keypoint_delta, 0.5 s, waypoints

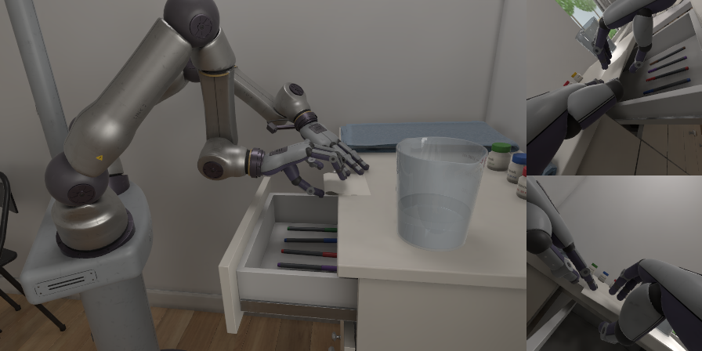R 122 312 730, 72 69 -8, 69 -72 -8, 49, tips 17 21 137, 26 87 138, 5 86 138, -15 90 134. L 144 360 867, 20 97 -15, -44 23 87, 52, tips 60 -99 78, 34 -162 102, 6 -173 107, -22 -160 106. Camera 450, -3 36 93, 100 7 0

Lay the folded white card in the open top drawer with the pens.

R499502498522479497484516501t500510498i499489499m500493499r500493500 L499504498500498501495503508t499500500i500503504m500502503r501501500
